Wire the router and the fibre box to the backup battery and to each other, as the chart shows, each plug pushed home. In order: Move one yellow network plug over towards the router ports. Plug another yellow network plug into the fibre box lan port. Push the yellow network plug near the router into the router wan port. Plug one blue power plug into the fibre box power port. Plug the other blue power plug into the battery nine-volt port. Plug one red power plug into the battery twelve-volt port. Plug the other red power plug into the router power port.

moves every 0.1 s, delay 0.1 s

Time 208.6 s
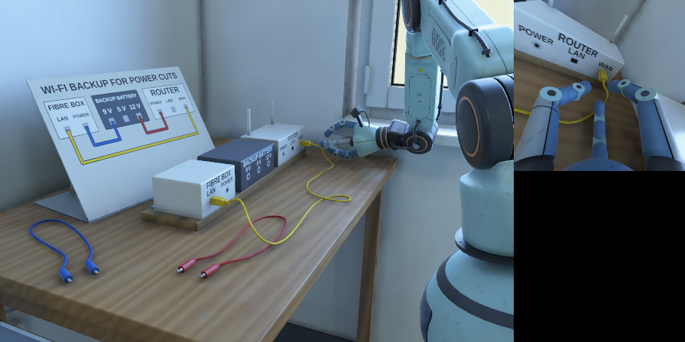C517 R551573565421521557559500581030t500477646i520512647m480512647e584487485

R500496500
R500491500t500498500i502501500m498501500
R501484500t500498500
R501478500t500497500i503502500m497502500
R500476500
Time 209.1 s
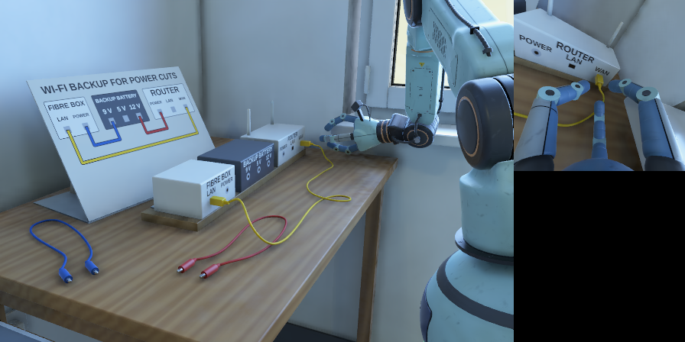C517 R551568565421521557559500581034t500475647i522512647m479512647e584484483

R500477500t500498500m498501500
R500482500i501501500
R500488500t500499500
hold
R500499500
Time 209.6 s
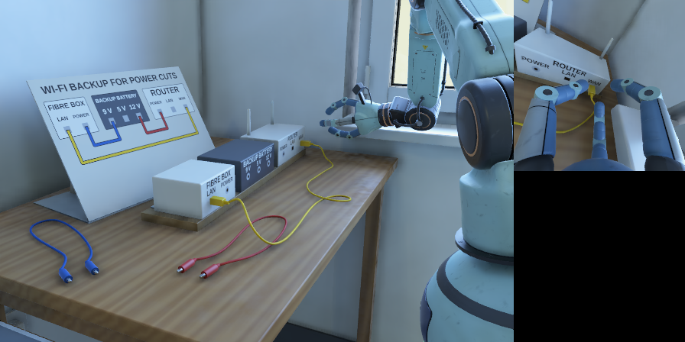C517 R551558565421521557559500581039t500472647i524514647m476514647e584476479

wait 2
Rt500497501i503501501m497502501
Rt500484504i514508504m486508504
Rt500467505i530517504m470518504
Rt500458501i540523500m460523500
Rt500464496i534520496m466519496
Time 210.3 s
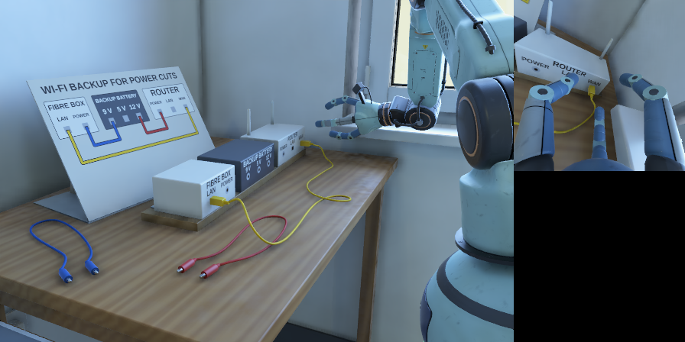C517 R551558565421521557558500581086t500448652i544525652m456526652e584476479

Rt500476495
Ri508505497
hold
Rm499501499
R498497498500499500500t500502500
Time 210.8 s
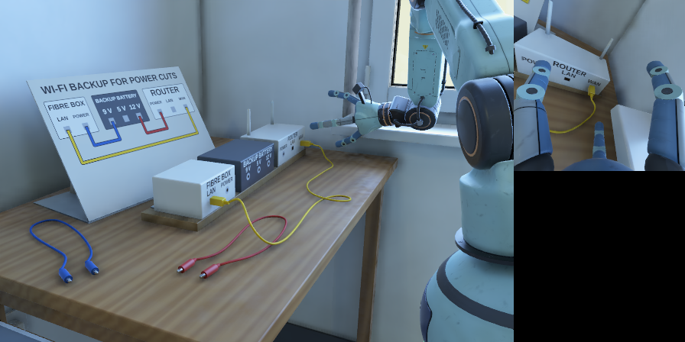C517 R551558565421521557558500581142t500417647i571541647m429540647e584476479

R496493493501497500500
R491487485503494499500t500504501i496498502m504498502
R485481477504491498500t500511503i485491505m515492505
R478478470505488498500t500504500i496498500m504498500
R472477464507485498500
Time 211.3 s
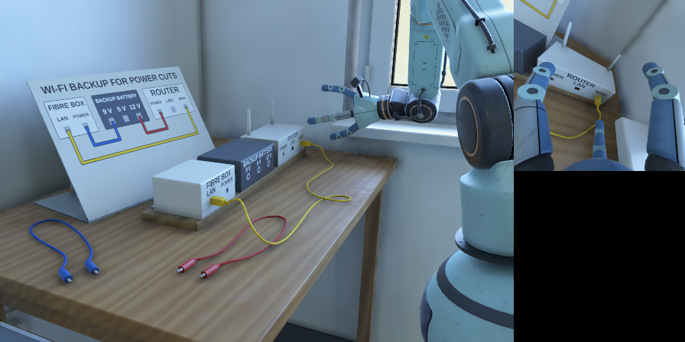C517 R546551556415520550550495587131t500425649i563537650m437537650e582472476

R467478461508484497500t500499498i504502497m497502497
R463482462508484498500t500502499i501500498m499500498
R460487463508484498500t500504499i499499499m502498499
R458491464508484498500i498499499m503498499
R457492464508484499500t500504500i497498500m504498500
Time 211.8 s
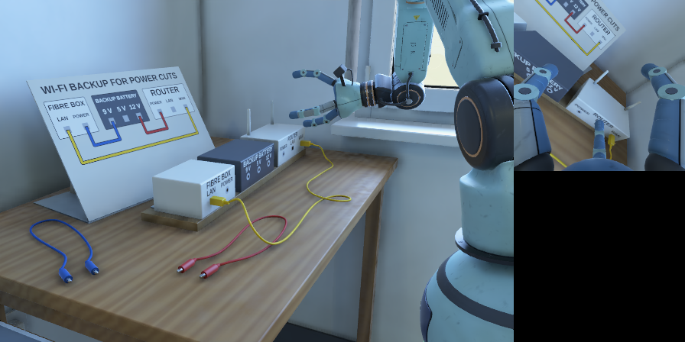C517 R526542535406519527523480595131t500427647i564537647m437536647e574462467

R456495464508484499500t500503500i497498500
R457497465508485499500t500503500i496498500m504498500
R458498465507485499500t500502500i496498500
R458499463507484499500t500502500i496498500m505497500
R459500464507484499500t500498500i496498500
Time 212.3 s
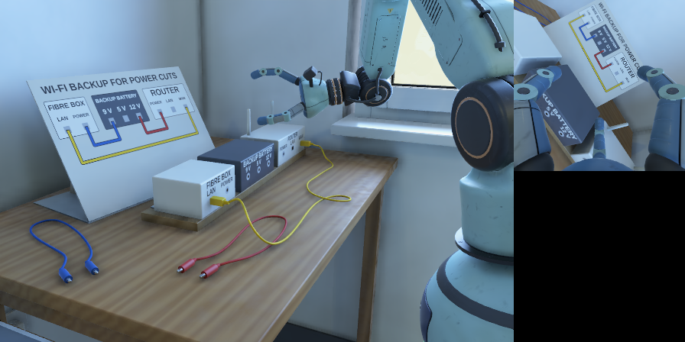C517 R502540515402519502495466594120t500432647i559534647m442534646e564459462

R460500464507484498500t500497500i496498500m505497500
R462500464507484498500i496498500
R465501464507485499500i496498500m505497500
R466502464507484499500i496497500
R469502464506484499500i496497500m505497500
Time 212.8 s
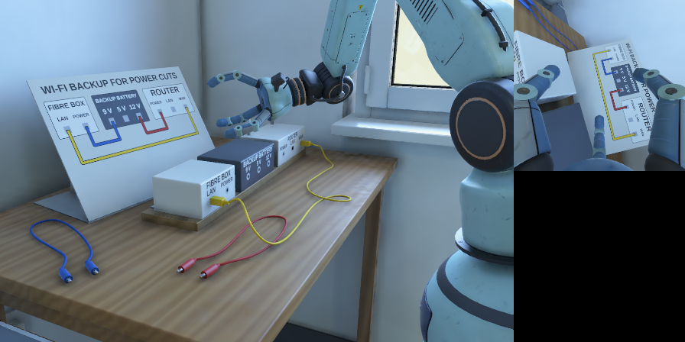C517 R481540494406523476468454583112t500429647i553531647m449530646e553458456

R471502465506484498500i496497500
R473502465507483498500i496498500m504497500
R475502467507483498500i496498500
R476503468506483498500i496498500m505497500
R479503469506483498500i496498500
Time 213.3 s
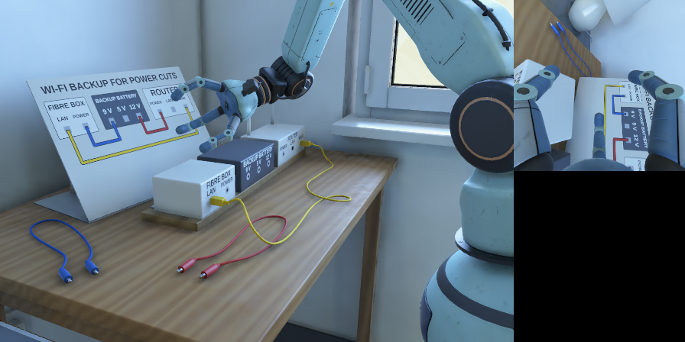C517 R466542474418531452443446562103t500429647i547527647m454526646e545459451

R481504471507483498500i496498500m505498500
R481504472508483498500i496497500
R483505474507483497500i496497500m504498500
R484506475507483497500i496497500
R484507476508483498500i496498500m504497499
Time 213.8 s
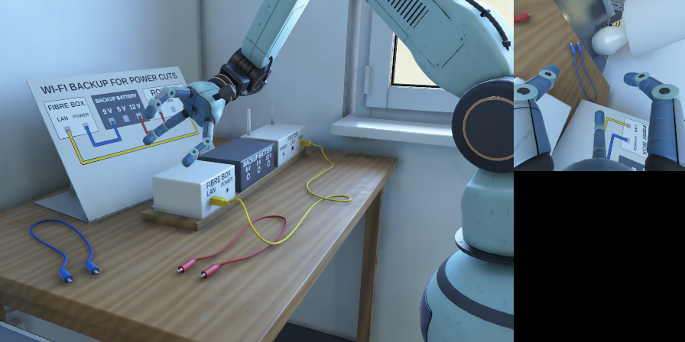C517 R456545457439542433425443532095t500429647i542524647m460524646e536462448

R485507478508484498500i495498498m504498498
R486508480508483497500i495498497m505497495
R487509481508483497500i495497494
R486511481509484498500t500518500i492495499m508495499
R486512482509484498500t500514500i497498495m503498495
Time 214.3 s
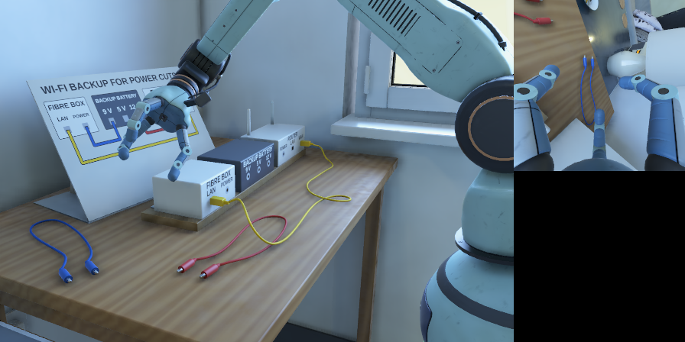C517 R449550445465556425417444497083t500430647i534520642m466520642e527468445

R487513483508483497500t500519499i498498494m503498494
R486514483508483498500t500513500
R486516482509483498500t500512499i498499495m502499495
R487516481509484498500t500512493i496498495m503498496
R487517481508484498500t500512489m504498497
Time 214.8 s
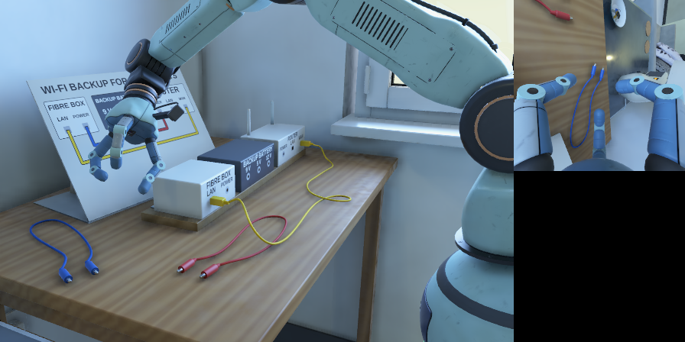C517 R443558436492569428421451462058t500455646i529517635m472516635e516477441

R487518481508483499500t500512488i496498498m503498499
R488519481508483499500t500511493i495498500m505497500
R489520481508483498500t500508496i496498500m504498500
R490520481508483498500t500506499i496498500m505497500
R491520481509483499500t500505500i496498500
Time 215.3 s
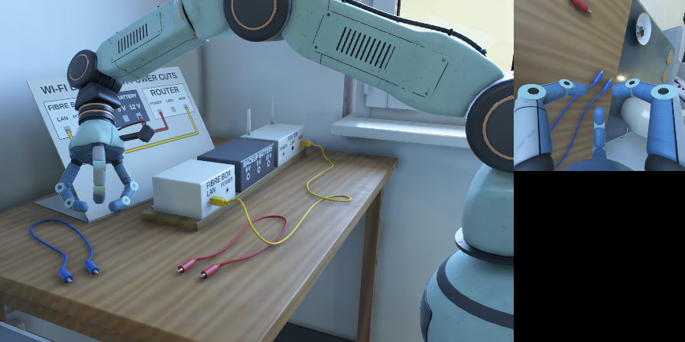C517 R437569426516579441437462432037t500473633i523514633m477513633e504491433

R493517483508485499500t500505500i496497500m504498500
R495515486507486499500t500502499i499499499m502499499
R496512490506489499500t500505497i494496496m507496496
R497508493504493499500t500501499i497498498m503498498
R499504496503496500500t500506497i489494495m510494494
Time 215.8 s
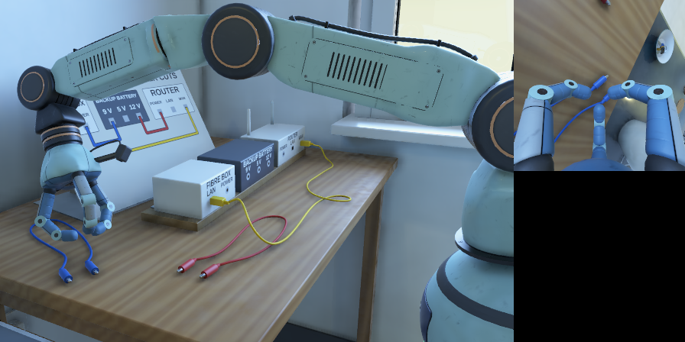C517 R434577419531585457456473414024t500480631i518510630m484509631e497503424

Rt500501500i499499500m502499500
R500500500500500500500t500506497i492496496m508495496
Rt500498503i505503504m494503504
hold
R500502500t500496503
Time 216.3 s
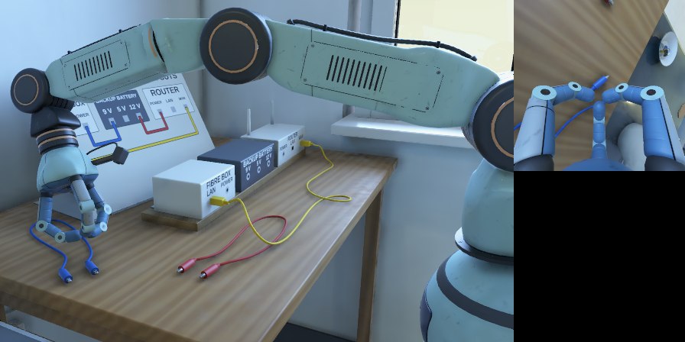C517 R434578418532586459458474413015t500483631i513508630m488507630e496505423

R501506499m497502502
R501512498
R501516497500501500500
R502518497
R503515496
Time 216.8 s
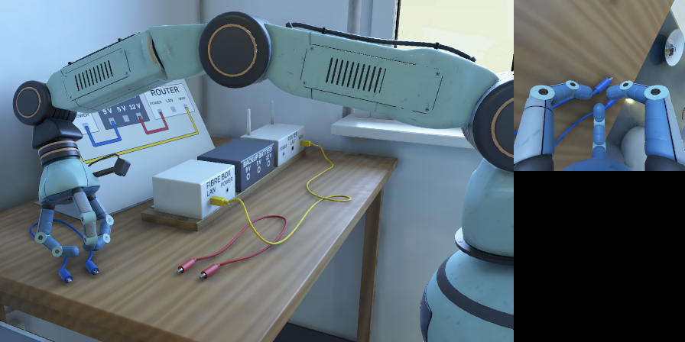C517 R434583417532586459457474413024t500480633i517510632m483510633e496506423

R503511496
R502508497
R502505498
Rt500505500i496498500m503498500
R501505498m503498501
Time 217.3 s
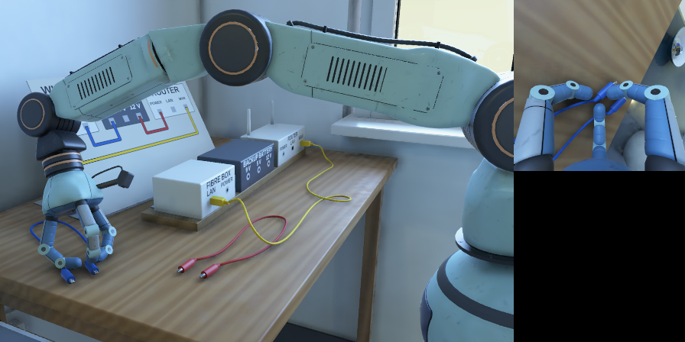C517 R435587416531586459457474413023t500481632i517510632m483510632e496505422

R501505498t500505501i496498500m503498501
Rt500504501i496497500m503497501
Rt500504500i501500500m503497500
Rt500504500i501500500m504497500
Rt500504500m504497500
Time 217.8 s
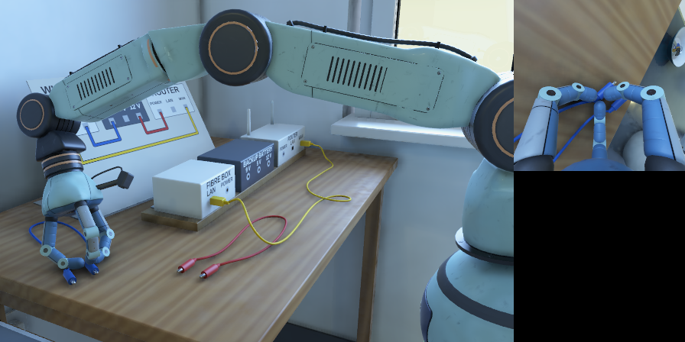C517 R435587416531586459457474413011t500489633i514508632m489507632e496505422

Rt500504500
Rt500499500i501501501m503497500
Rt500503497i496498498m504496497
Ri495497498
Rt500504498
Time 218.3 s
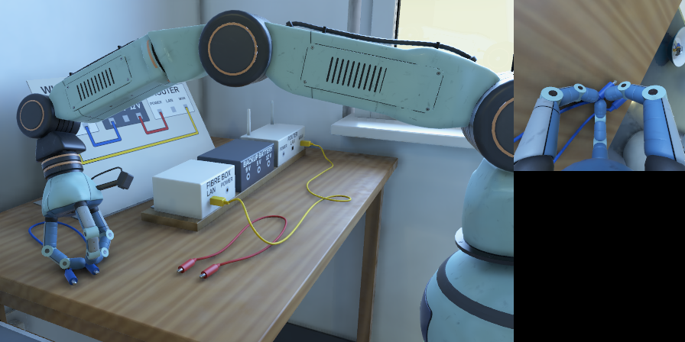C517 R435587416531586459457474413009t500490632i514508631m491507632e496506422

R501504499
R501505499
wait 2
R501502499
R502498499
R503491500500502499500
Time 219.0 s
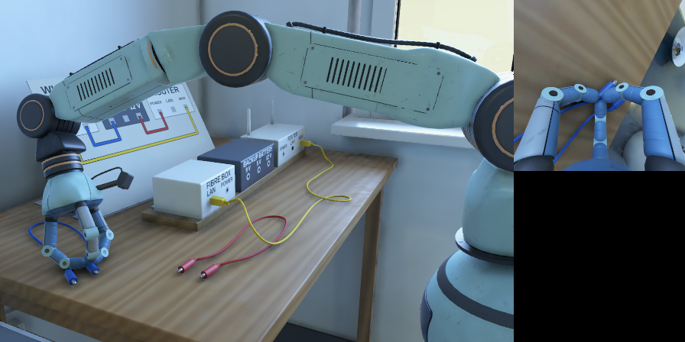C517 R435587416531586459457474413007t500490633i512507630m491507632e496506422

R504484502500505499500t500504497m505495496
R508480504499510499500t500505497i498499499
R513479506498514499500i497498498m506494495
R519479507497518499500t500506496i496498498m507494495
R524481507496522499500t500507496i496498498m508493494
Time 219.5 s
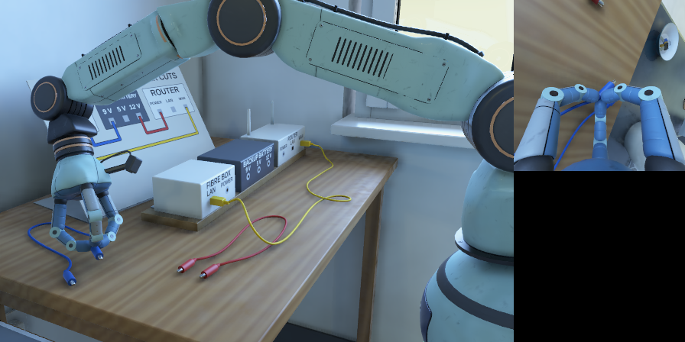C517 R439579417526585454445474421005t500491633i510506629m491507632e500494425

R529483506496523499500t500507495m509493493
R532485505496523500500t500508495i497498499m509492493
R534487503497523500500i496497498m510491492
R536489503498524499500t500509494i496497497m511491491
R536491503498523499500t500510493i495497496m512490490
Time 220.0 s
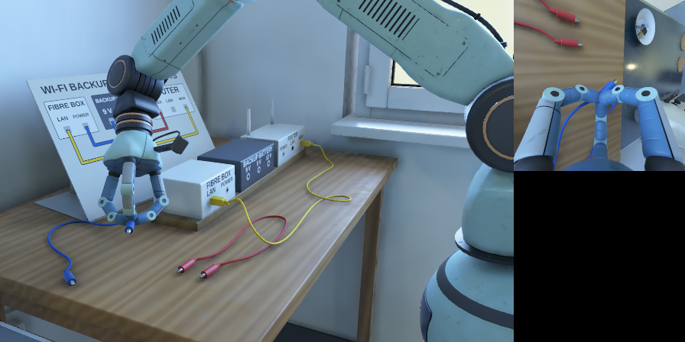C517 R454570419503581441417469453002t500492633i507504629m492508633e517468429

R536494504498523498500i494496496m512490489
R536496505499523497500t500511492i494496495m513489488
R535497507500523497500i493495495m514488488
R533499509499523497500t500512492i492495494m514488487
R532500512499523496500t500512491m515488486
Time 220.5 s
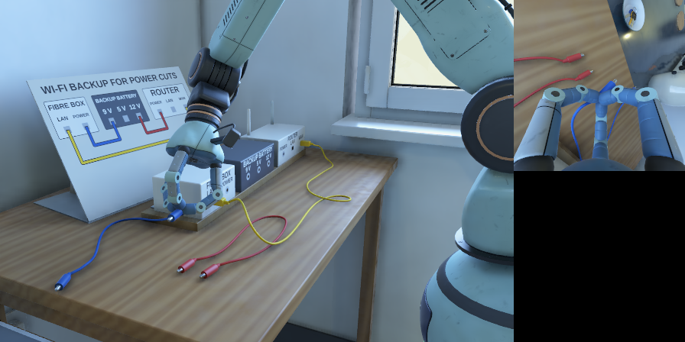C517 R473567422479580444404471495001t500493633i506504629m492508633e535452427

R530501514499523495500t500513491i491494493
R527501516499523495500t500513490i490494492m517487484
R525501519499523495500t500514489i490493491m517486483
R524501522499523495500i489493490m518486482
R523501524499523496500t500515489i488492490m518485482
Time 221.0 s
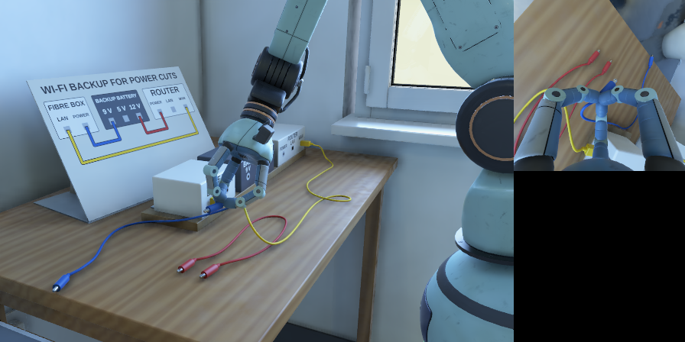C517 R488568431462581455410479539001t500493633i506504629m493508634e547445426

R522501525498523496500t500515488i488492489m519485481
R520501525498523496500i487491488m520484480
R519500526498523497500t500516487m520484479
R518501526498523498500t500517486i486491486m521484478
R516502526498524499500i485490486m521483477
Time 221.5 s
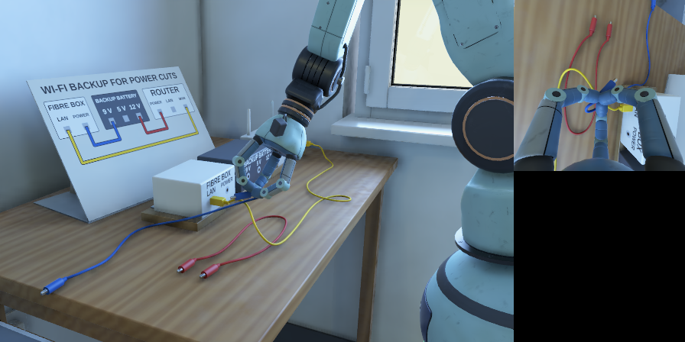C517 R500568445451582471435487574000t500493633i506504629m493508634e554442426

R513502525499524499500
R510503524499524499500
R507506523499524500500
R503509521499524500500
R498511519500522499500
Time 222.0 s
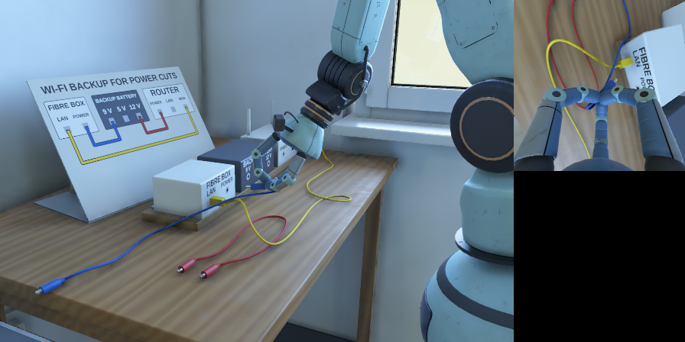C517 R506570459443582493474491596000t500494633i506504630m493508634e556441427

R493513516500518499500
R490512512500513499500
R489510509500509499500
R491506506500505499500t500516487i487491487m520484479
R493503503500502500500t500513490i490493491m516486484
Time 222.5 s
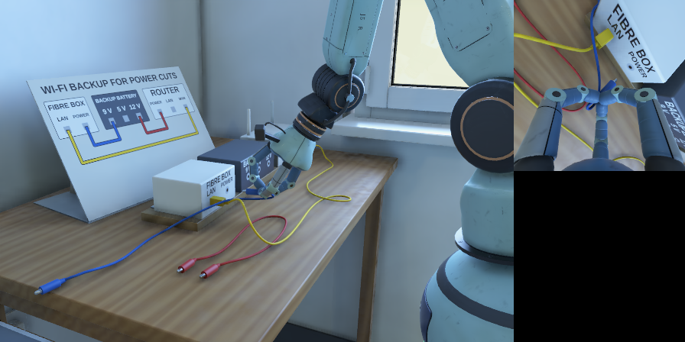C517 R502576468445583509504492600000t500493633i506504630m493508634e552445431

R496501501
hold
hold
R497500502501500501500
R494500503501501502500
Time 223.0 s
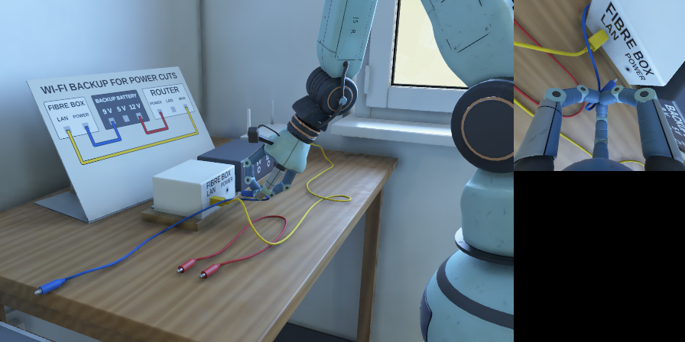C517 R500577469445583510506492600000t500493633i506504630m493508634e550446432

R491501505501502502500
R490501505501502503500
R491500504
R492500504501500501500
R493500503501500501500
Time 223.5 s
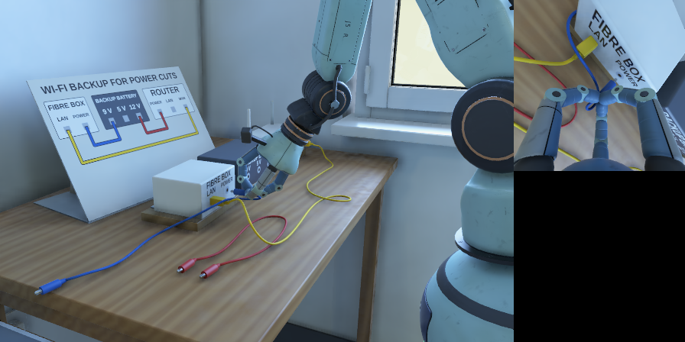C517 R496577471442581512508491599000t500493633i506504630m493508634e548447434

R495500502
R496500502t500514489m517486483
R496500502t500516488i487492489m519485481
Rt500517486i486491486m521484478
Rt500518486i485490486m521483477
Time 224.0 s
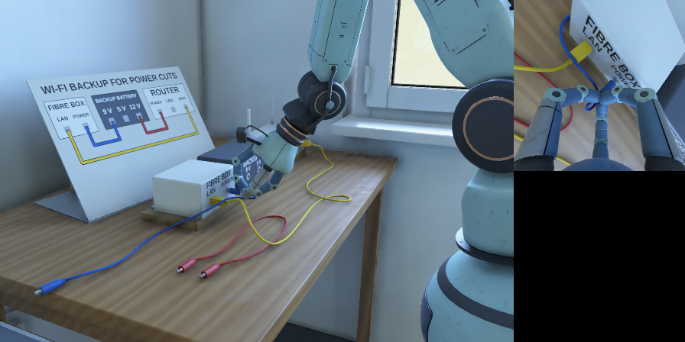C517 R494577472442580513508490599000t500493633i506504630m493508634e547447434

hold
hold
R490500505
R484501508
R489500506
R499500501m522483477
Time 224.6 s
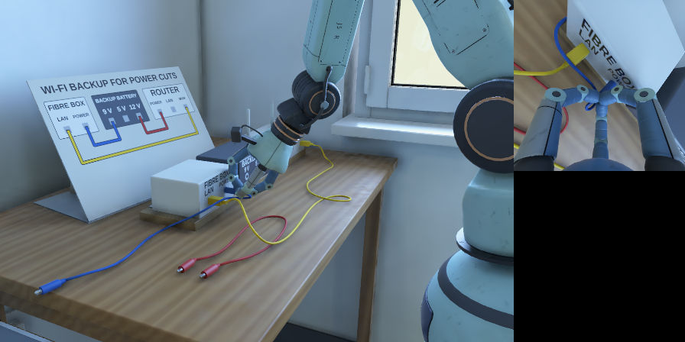C517 R491577473442580513508490599000t500493633i506504630m493508634e546448435

R502500500i485490485
Rt500518485m522483476
Rt500515488i488492489m518485481
hold
Rt500518486i485490486m521483477
R502500500t500518485i484490485m522483476
hold
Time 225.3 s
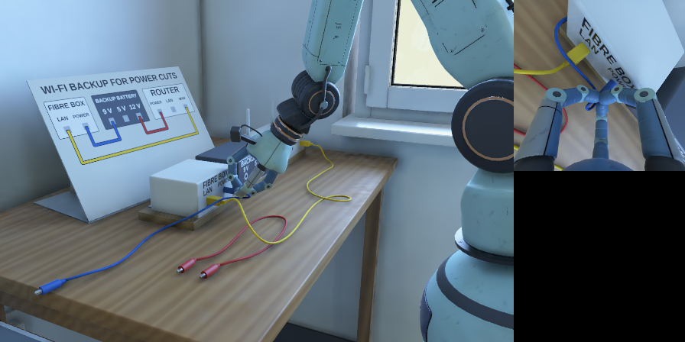C517 R491577473441580513508490599000t500494634i506504630m494508635e547448434

Ri484490484
R502500499t500518484
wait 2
R500500500t500517486i485491486m521484478
R499500501t500509492i492494493m512489487
Rt500499497i500499500m502495495
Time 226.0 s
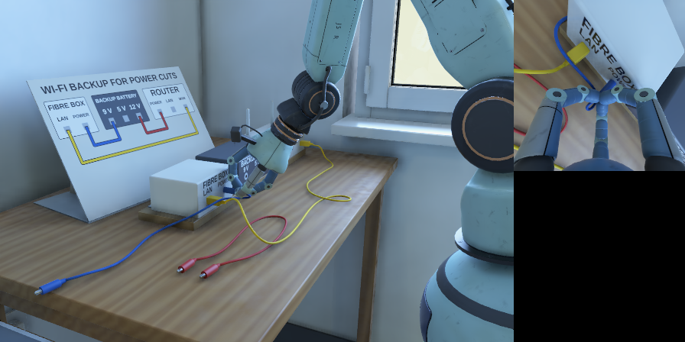C517 R491577473442580513508490599000t500494634i506504630m494508635e547448435

R499500501t500496499i503501503m498498498
Rt500496499m497498498
Ri503502503m498497498
Rt500499499i504503503m498497498
Rt500497499i506504503m497499498
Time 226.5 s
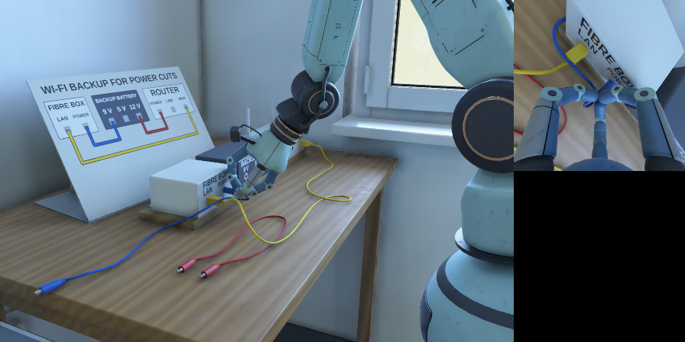C517 R491577474441580513508490599005t500489633i507504631m490506633e546448435

Ri507504503
Rt500495500i509505503m496501499
R500500500t500497501m498502501
R501499500t500497500i503502499m497503501
R502497500t500498500i503502499
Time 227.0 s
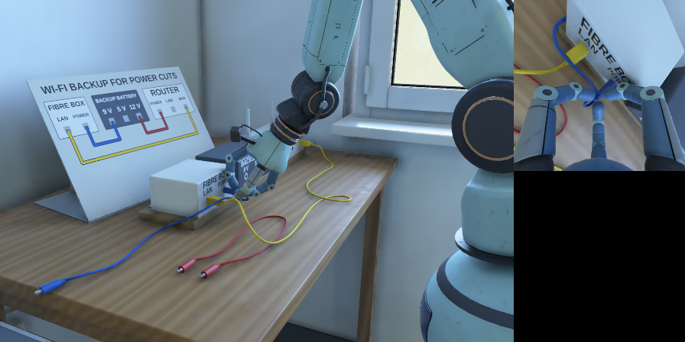C517 R491577474442580513508490599016t500484632i514508633m486506631e547448435

R503494499t500497500i504502500m497503501
R506489498i503502500
R509485498t500498500i501501500
R509485499
R507488499
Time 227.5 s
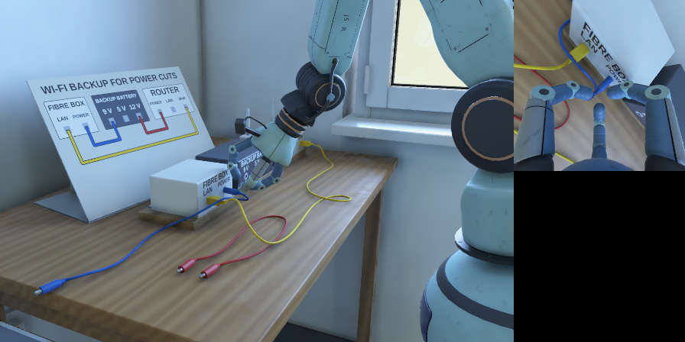C517 R494572473441580513508490599024t500481632i518510633m483510633e550445431

R504494499
hold
R500500500
hold
R500499499
R500497494500497500500
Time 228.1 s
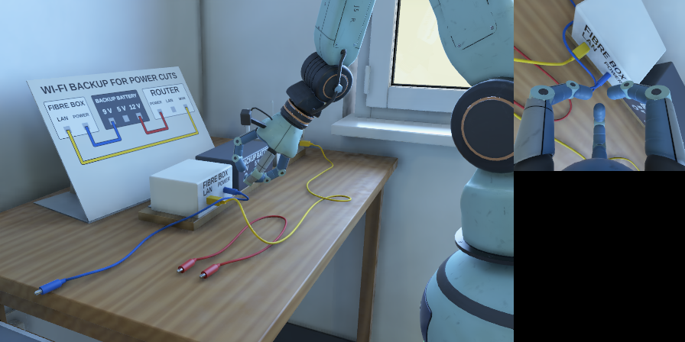C517 R496569473441580513508490599024t500480632i518511633m483510633e553443428

R499494487501494500500
R495491477502490499500
R490490466502486499500
R483491458502482499500
R477494455502480498500
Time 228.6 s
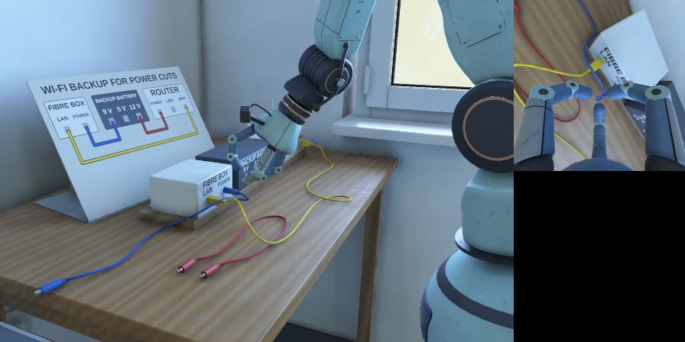C517 R494566462441580506494488599024t500480632i518511633m483510633e556440422

R471497453502478498500
R467500455502478499500
R463503457503477500500
R460505460503476500500
R458507463502475500500
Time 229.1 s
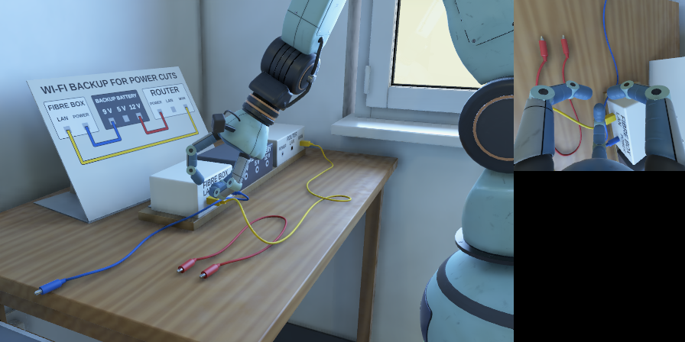C517 R478565437445582488455483588024t500480632i518511633m483510633e552440418

R457509466502475500500
R455510469503475501500
R453511471503475502500
R452512473503475502500
R453514474503475501500
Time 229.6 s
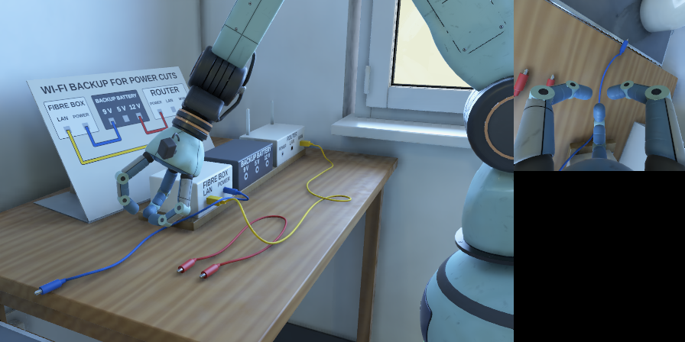C517 R454569418455584469420478557024t500480632i518511633m483510633e534450419

R457515476503478501500
R465514480503482501500
R477510486502487501500
R486508492502492501500
R493504496501496501500
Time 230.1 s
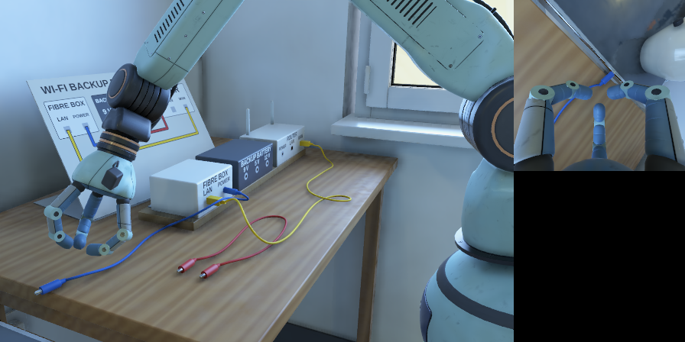C517 R434576406468586459406475522024t500480632i518511633m483510633e517464418

R498501499
hold
hold
R499504499
R497509497500501500500
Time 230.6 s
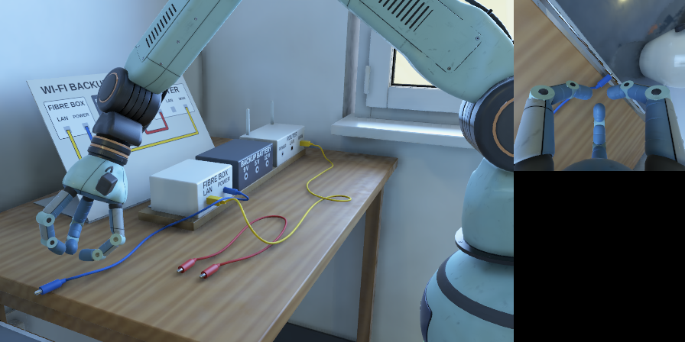C517 R433578405469586459405474518024t500480632i518511633m483510633e515466418

R494514496500502500500
R493518495500502500500
R494518494
R495514494
R497510495
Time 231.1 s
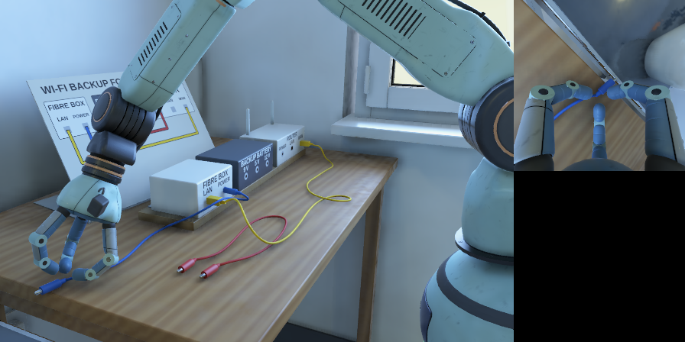C517 R430585403468586460405475520024t500480632i518511633m483510633e511471418

R498506497
R499505498
Rt500504501i496497500m503497501
R499506498
R499506499500501501500t500504501i496497500m503497501
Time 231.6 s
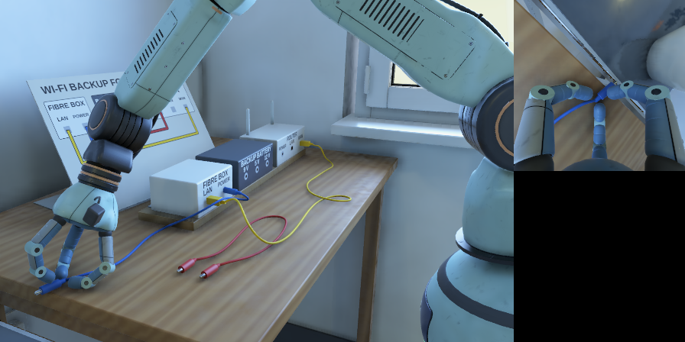C517 R429587402468586460405475520022t500481632i517510633m485510632e510473417

Rt500504501i498499500m504497500
Ri499500500m504497500
R499505499t500504501m504497500
Rt500504500m499500500
Rt500504500i499500500
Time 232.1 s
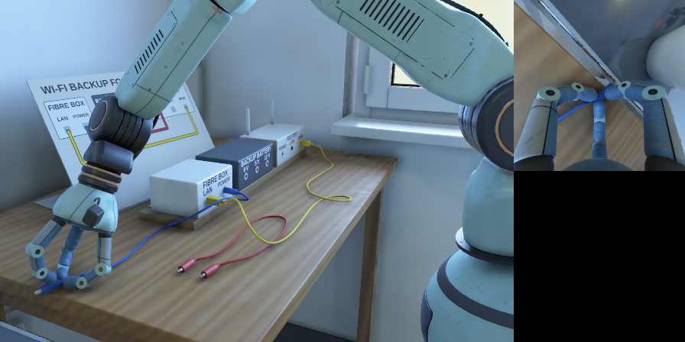C517 R429587401468586460406474521012t500488633i515508633m490506633e510472417

Rt500505500
Rt500505500
Rt500500499m500499500
Rt500503497i495497497m505496497
hold
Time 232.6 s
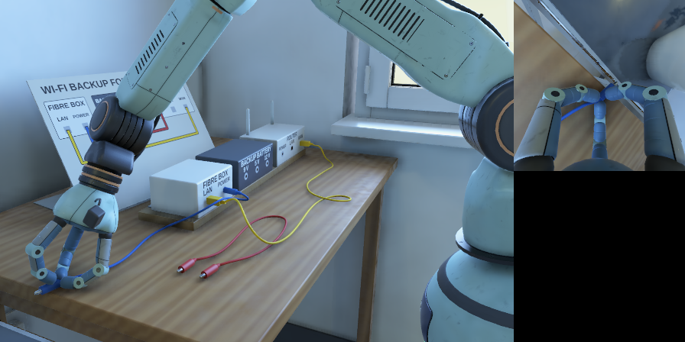C517 R429587401467586460406474521010t500492633i515509632m489507632e510472417

R500505500i495497498
hold
R500506500
hold
hold
R499502499
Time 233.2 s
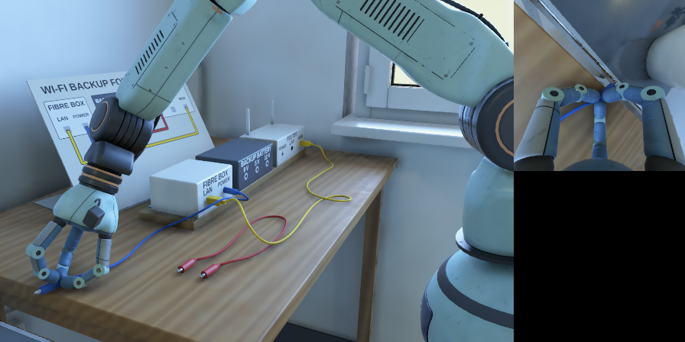C517 R429588401467586460406474521008t500491632i512507630m490507632e510472417

R500498500
R502490502499501500500
R507481505499503500500
R514474510499506500500
R521472514499509500500
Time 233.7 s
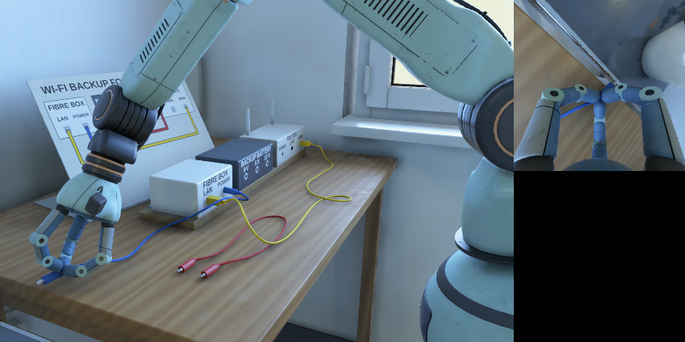C517 R431582403466585461407474525007t500491633i511506630m490507632e512469417

R529473519498511500500t500504498
R536475523498513500500
R539480525499514499500
R541484526499515498500
R542489527499514498500i499499500
